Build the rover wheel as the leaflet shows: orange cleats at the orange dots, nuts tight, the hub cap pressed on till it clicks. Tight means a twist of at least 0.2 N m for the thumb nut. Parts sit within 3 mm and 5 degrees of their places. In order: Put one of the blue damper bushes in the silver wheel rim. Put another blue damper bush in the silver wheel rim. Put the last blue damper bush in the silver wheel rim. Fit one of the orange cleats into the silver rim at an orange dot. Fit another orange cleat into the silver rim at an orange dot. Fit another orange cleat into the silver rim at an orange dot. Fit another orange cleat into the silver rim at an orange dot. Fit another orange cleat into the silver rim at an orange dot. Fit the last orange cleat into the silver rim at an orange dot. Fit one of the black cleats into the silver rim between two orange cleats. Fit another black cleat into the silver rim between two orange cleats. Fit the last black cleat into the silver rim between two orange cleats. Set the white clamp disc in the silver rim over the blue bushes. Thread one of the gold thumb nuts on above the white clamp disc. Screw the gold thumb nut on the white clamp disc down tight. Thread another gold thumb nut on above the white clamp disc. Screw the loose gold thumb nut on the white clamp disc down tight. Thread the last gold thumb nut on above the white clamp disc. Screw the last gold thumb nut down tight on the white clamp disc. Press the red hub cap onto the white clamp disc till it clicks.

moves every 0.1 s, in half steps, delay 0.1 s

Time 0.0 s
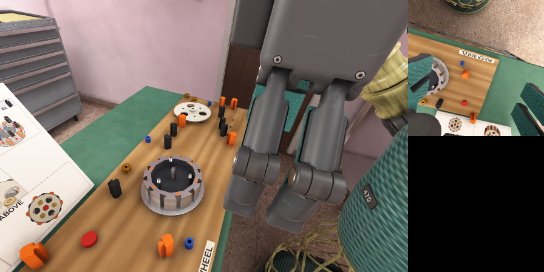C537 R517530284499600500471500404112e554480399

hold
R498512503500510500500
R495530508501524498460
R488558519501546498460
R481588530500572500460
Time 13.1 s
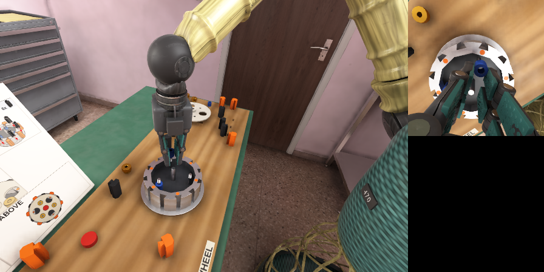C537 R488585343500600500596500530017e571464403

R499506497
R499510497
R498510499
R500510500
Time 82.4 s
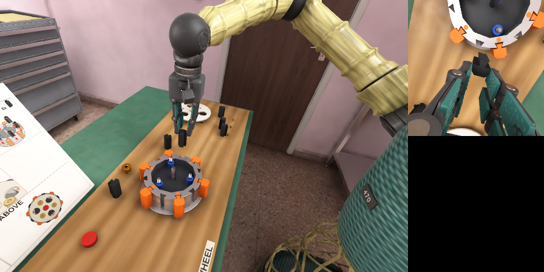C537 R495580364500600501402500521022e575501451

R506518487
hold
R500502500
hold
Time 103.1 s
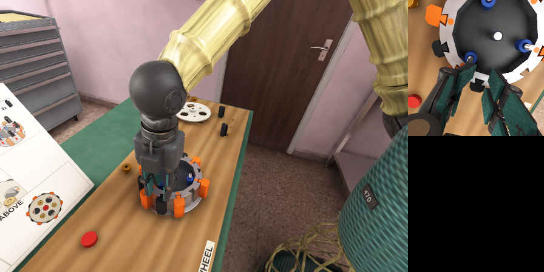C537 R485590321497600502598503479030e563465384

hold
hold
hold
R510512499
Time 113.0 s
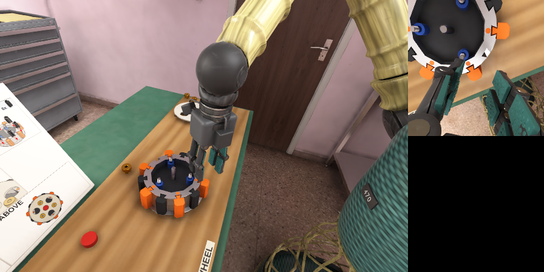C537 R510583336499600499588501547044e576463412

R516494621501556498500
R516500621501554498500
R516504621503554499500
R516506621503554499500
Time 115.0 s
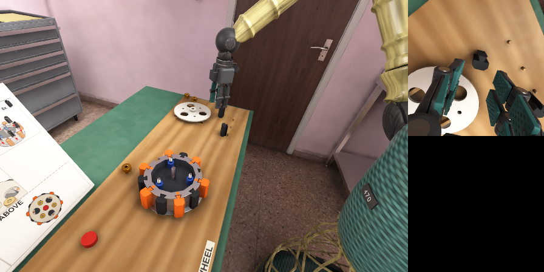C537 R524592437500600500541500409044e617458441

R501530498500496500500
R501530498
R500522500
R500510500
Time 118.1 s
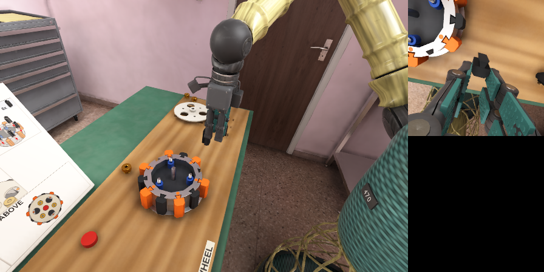C537 R515578359500600501526499596022e592470440

R491512424497420501500
R495514447498444499500
R498514470500468500500
R500512488499484502500
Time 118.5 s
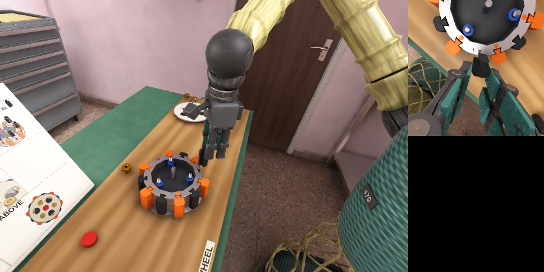C537 R514581345500600501473499596022e578477435

R501508498
R500504500
hold
hold
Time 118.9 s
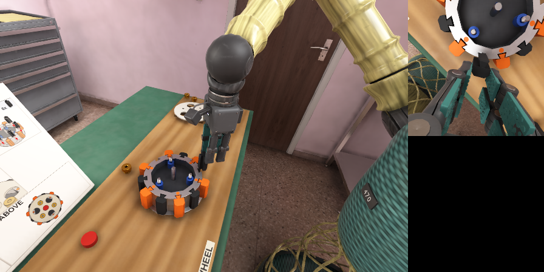C537 R514583344500600500470500596022e578478435

hold
hold
R501504498
R501508498
R501510498500502500500
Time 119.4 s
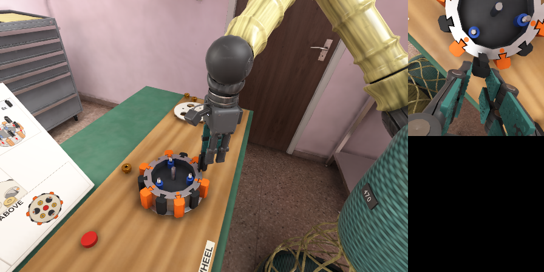C537 R514583344500600500470500596022e577478435

R501510498
R500510500
R500510500
hold
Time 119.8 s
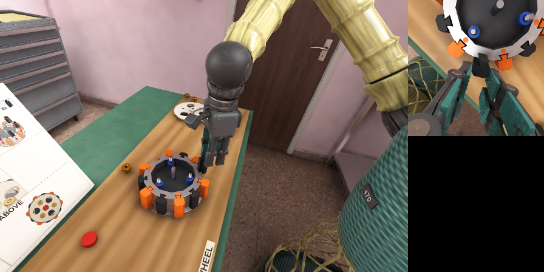C537 R514586344500600500471500596022e577479435

hold
hold
R500516500
R500532500
R500540500
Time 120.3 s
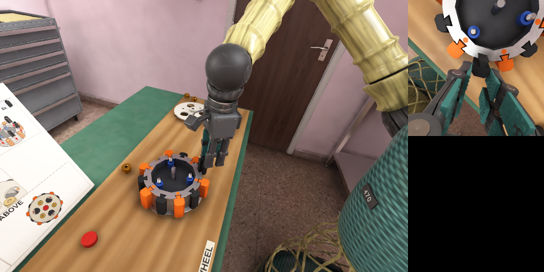C537 R514588344500600500471500596022e575480434

R499536497
R499528497500500500500
R500520500500500500510
R500510500500500500507
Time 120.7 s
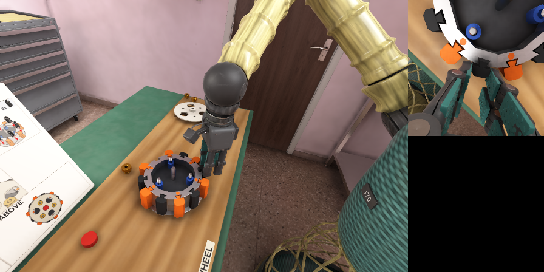C537 R514595344500600500471500596022e572482434

hold
hold
hold
R500500500
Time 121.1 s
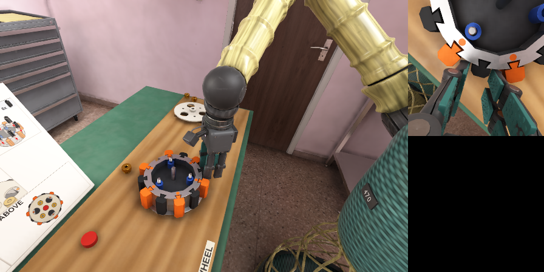C537 R514596344500600500471500596029e572482433

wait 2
R502480501500498500500
R501462506500490500515
R502466523500462500500
R505482541500432500500
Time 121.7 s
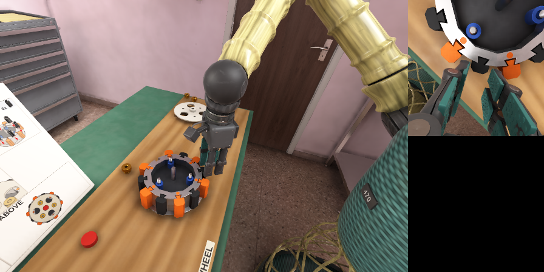C537 R514592345500600500468500595030e574481435

R507490556498414499500
R512492564498408499500
R511494569500408500500
R512496571500408500500
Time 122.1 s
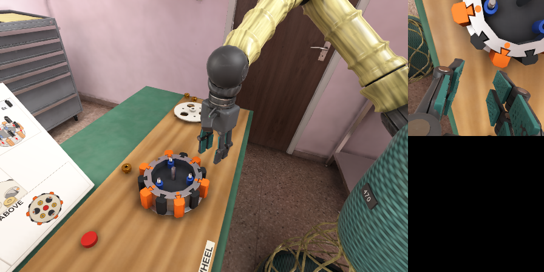C537 R516589356500600499420500560044e581490449

R510496570500410500500
R510498570500412500500
R511498569503410499500
R513498570503410499500
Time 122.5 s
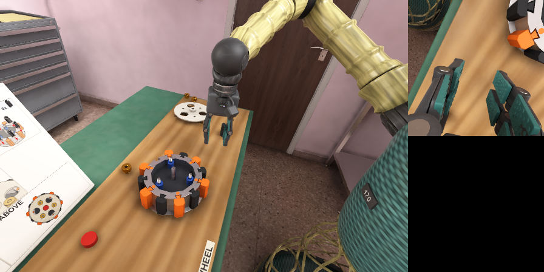C537 R518588372500600499400500495044e592501464

R511500569500412500500
R511502569500412500500
R510504567500412500500
R509506565500412500500e546544536
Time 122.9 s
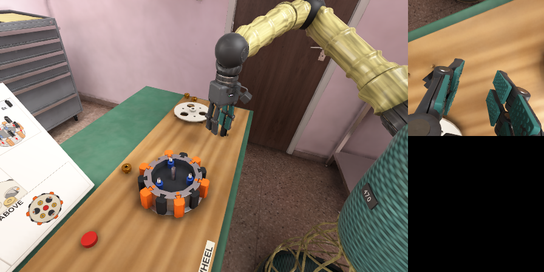C537 R521588388500600500426500433044e603510474

R509508560500414500500e542542531
R507510552500420500500e534534524
R505512536502438501500e524522515
R503512521502460501500e514514509
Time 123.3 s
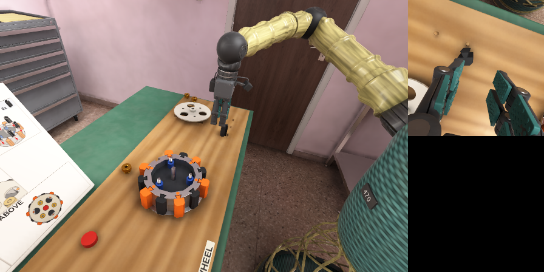C537 R523590402500600499481499402044e613519481

R504508509503478499500e504510505
hold
hold
hold
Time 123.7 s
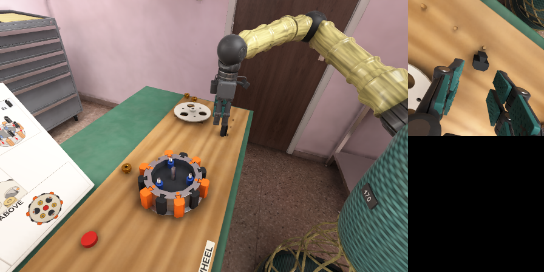C537 R524592405500600500501500400044e615521483

hold
R498502499
R498516499
R500528500500498500500
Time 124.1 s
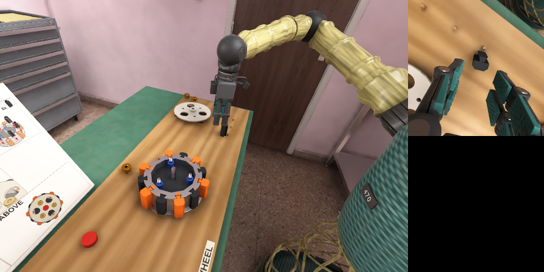C537 R523592405500600500501500400044e614521483

R500528500
R501520498
R499510497
hold
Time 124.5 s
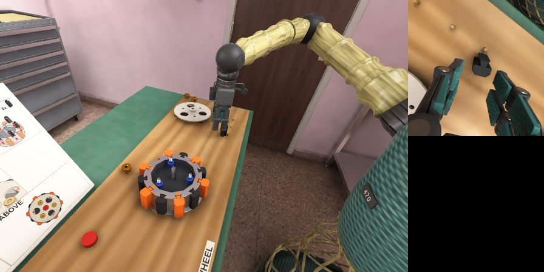C537 R523598405500600500502500400044e613523483

R501500498
R501500498500500500460
R500500500500500500460
R500500500500500500460
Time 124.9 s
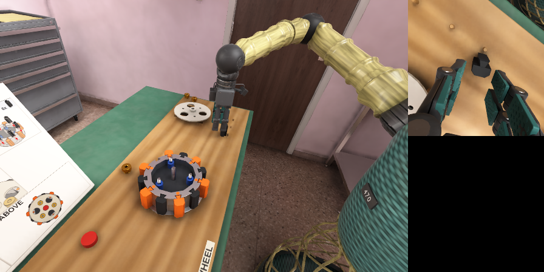C537 R524598405500600500502500400030e613523483

hold
hold
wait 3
R496482495500502500500
R490464489500506500500
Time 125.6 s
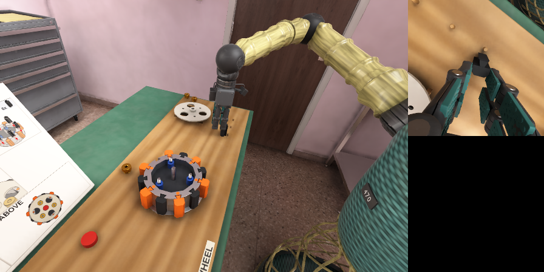C537 R524598405500600500501500400022e613522483

R470452469500514500500
R448450448500524500500
R429456432501530498500
R422462425500532500500
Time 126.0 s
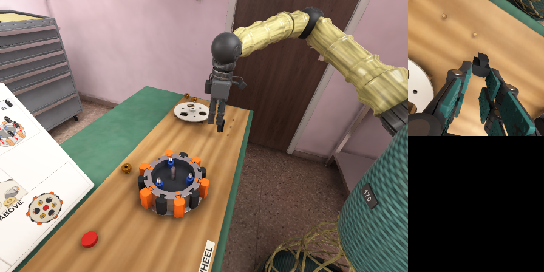C537 R515588396500600500488500401022e601514475

R420468424499532502500
R420472424499530502500
R420476421501530503500e414478430
R418480420501532503500
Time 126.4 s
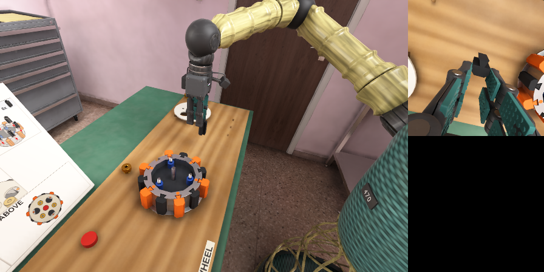C537 R500581382501600500467500405022e586508464

R418486420499532502500
R418490420499532502500
R425498427502530501500
R435506438502528501500
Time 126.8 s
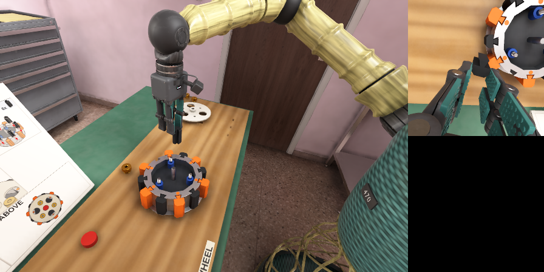C537 R479578362501600500443501418022e564503442

R457516459499522502500
R477520481499512502500
R492516495499506502500
R498508499499502502500
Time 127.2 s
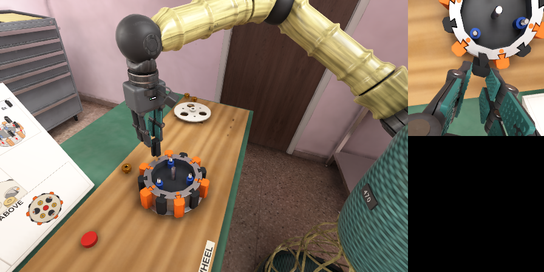C537 R471581354501600500432501426022e558505435

R500504500
hold
R500500500
hold
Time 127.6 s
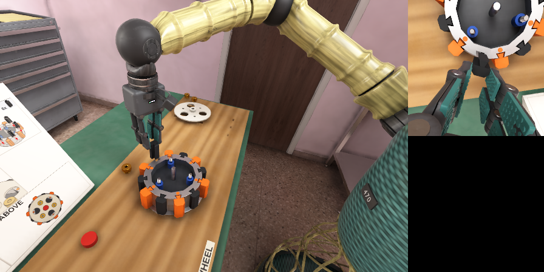C537 R471582354500600500432500427022e558505436

hold
R502502501
R502506504
R502506504
R502506501
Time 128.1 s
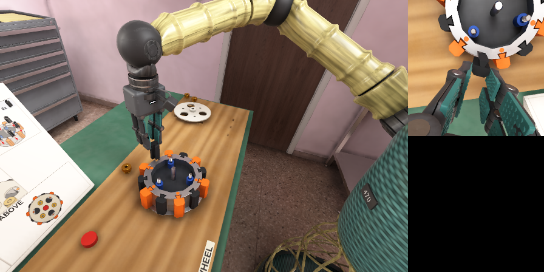C537 R471583355500600500432500427022e558505436

R500508500
R498508499
R500508500
R501508498
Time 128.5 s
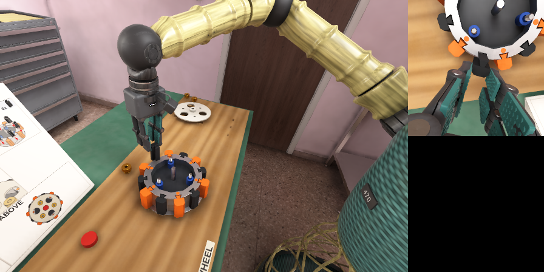C537 R471585355500600500432500427022e557506436

hold
hold
hold
R500516500
R500532500
